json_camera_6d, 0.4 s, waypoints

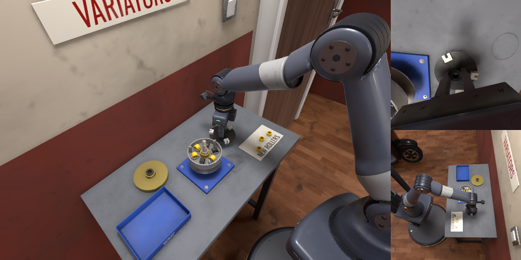R 106 5 811, 6 70 71, 38 -67 64, 27. Camera 631, -6 -70 -71
{"arm": {"position": [0.106, 0.005, 0.811], "rotation": [-0.924, -0.227, 0.306, 0.376, -0.673, 0.637], "gripper": 0.027}}

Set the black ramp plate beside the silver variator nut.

{"arm": {"position": [0.107, 0.016, 0.822], "rotation": [-0.925, -0.228, 0.305, 0.376, -0.674, 0.636], "gripper": 0.018}}
